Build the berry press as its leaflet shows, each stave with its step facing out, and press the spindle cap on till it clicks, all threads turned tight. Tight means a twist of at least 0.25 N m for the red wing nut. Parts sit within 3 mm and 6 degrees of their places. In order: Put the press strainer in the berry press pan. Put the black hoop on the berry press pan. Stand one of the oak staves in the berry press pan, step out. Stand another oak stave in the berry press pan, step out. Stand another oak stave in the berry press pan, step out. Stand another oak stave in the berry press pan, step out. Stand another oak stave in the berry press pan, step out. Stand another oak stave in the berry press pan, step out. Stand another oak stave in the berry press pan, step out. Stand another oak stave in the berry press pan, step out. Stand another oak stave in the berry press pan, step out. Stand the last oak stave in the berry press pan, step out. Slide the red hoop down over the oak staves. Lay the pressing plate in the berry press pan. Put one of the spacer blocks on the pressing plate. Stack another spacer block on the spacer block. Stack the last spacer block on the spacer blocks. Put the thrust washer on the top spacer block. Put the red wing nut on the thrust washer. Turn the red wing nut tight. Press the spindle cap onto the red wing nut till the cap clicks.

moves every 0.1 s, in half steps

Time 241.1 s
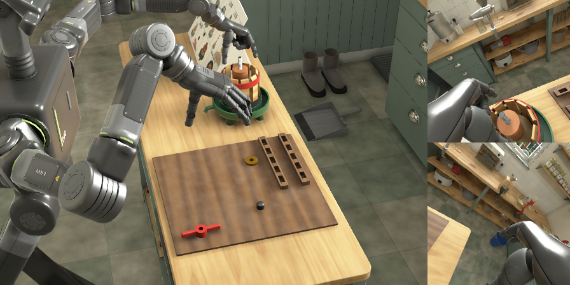C538 R492717538507600494600493505096t515488623i521606624m504606625r487607622l472604602e435715481 L510792722508596475405500469066t515508624i515398624m506457574r490460566l479460559e404744729

hold
hold
hold
hold
L501490471500494500500t500490502i500512502
L504486441500488500500t500485501i499517500
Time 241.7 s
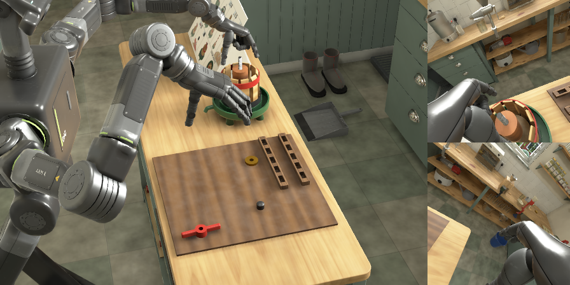C538 R492717538507600494600493505096t515488623i521606624m504606625r487607622l472604602e435715481 L510792719509596475406500467063t515507624i515402625m506457574r490460566l479460559e404744729

L512492404499480498500t500486499i499516496
L514506381499472498500t500490494i500512488
L514526370499464498500t500490488
L513546375497458499500t501490486i501503493
L510568382496454498500t500495494i500501500e575544466
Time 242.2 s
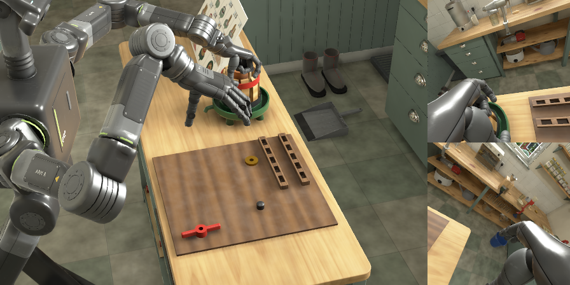C538 R492717538507600494600493505096t515488623i521606624m504606625r487607622l472604602e435715481 L513796693516596477417500445036t516488613i515418613m506457574r490460566l479460559e413749725

L507580393496450498500t500496499i501506496m500500499r500500499l500500499e584552453
L506590398498450497500t500499499i500501500m500499500l500501500e585560443
L504592404498450497500t500496497i500503499m500500499e583568433
L501588410498452497500t500493497i500504501m500500497r500500497l500500498e575572424
L501584413498454497500t500493498i501508499l501500497e568570416
